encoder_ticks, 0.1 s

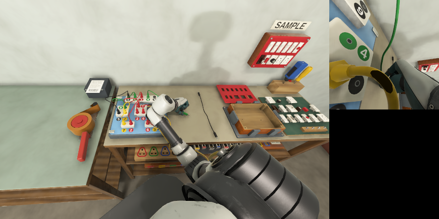R joints 10 13 106 -39 -103 33, 372 -434 17, -36 -37 -86, 58 -81 10, 0, tips 15 38 125, 17 54 126, 7 44 73, -10 40 65, -21 39 58. Torso joints 284. Base. Head -38 46. Camera 94 -53 578, 48 -42 -77, -61 -79 5
2165,2201,3255,1606,881,2421,0,15,38,125,17,54,126,7,44,73,-10,40,65,-21,39,58,284,0,0,2048,1616,2573

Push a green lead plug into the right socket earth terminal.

2168,2203,3257,1607,877,2418,0,16,45,123,18,47,124,7,44,70,-10,41,62,-21,39,56,284,0,0,2048,1616,2573
